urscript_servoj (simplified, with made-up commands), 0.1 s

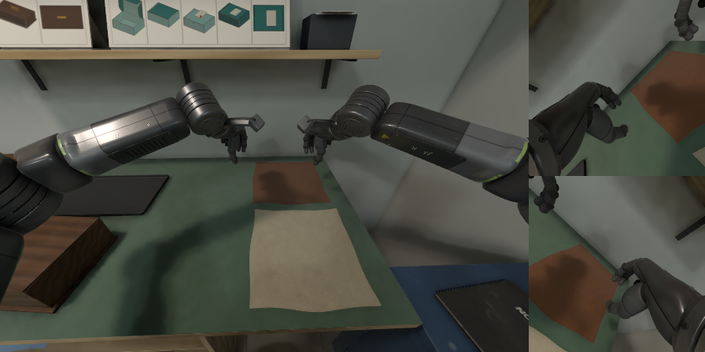R joints 115 38 -88 91 -114 66 -133, 652 -148 147, 21 0 -98, 96 19 21, 41, tips 15 19 124, 24 74 125, 6 75 125, -10 40 66, -21 39 59. L joints 112 29 -84 87 62 -71 50, 653 81 151, 22 0 -98, -95 21 -21, 41, tips 15 -19 124, 23 -75 125, 7 -75 125, -10 -40 66, -21 -39 59. Torso joints 176. Base. Head 0 26. Camera 176 0 412, 81 0 -59, 0 -100 0
right: servoj([2.0095, 0.6668, -1.5418, 1.5847, -1.9873, 1.1595, -2.3267])
right: rq_move(147)
right: set_thumb([0.015, 0.019, 0.124])
right: set_index([0.024, 0.074, 0.125])
right: set_middle([0.006, 0.075, 0.125])
right: set_ring([-0.010, 0.040, 0.066])
right: set_little([-0.021, 0.039, 0.059])
left: servoj([1.9617, 0.5035, -1.4604, 1.5268, 1.0832, -1.2403, 0.8679])
left: rq_move(145)
left: set_thumb([0.015, -0.019, 0.124])
left: set_index([0.023, -0.075, 0.125])
left: set_middle([0.007, -0.075, 0.125])
left: set_ring([-0.010, -0.040, 0.066])
left: set_little([-0.021, -0.039, 0.059])
set_torso([0.176])
set_base([0.000, 0.000, 0.0000])
set_head([0.0009, 0.4489])

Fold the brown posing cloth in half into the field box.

right: servoj([1.9817, 0.6574, -1.5411, 1.4994, -1.9315, 1.1318, -2.4239])
right: rq_move(144)
right: set_thumb([0.015, 0.018, 0.124])
right: set_index([0.024, 0.075, 0.125])
right: set_middle([0.006, 0.076, 0.125])
right: set_little([-0.021, 0.040, 0.059])
left: servoj([1.9387, 0.4259, -1.4623, 1.4288, 1.0906, -1.2345, 0.8603])
left: rq_move(143)
left: set_thumb([0.015, -0.018, 0.124])
left: set_index([0.023, -0.076, 0.125])
left: set_middle([0.007, -0.076, 0.125])
set_base([0.000, 0.000, 0.0001])
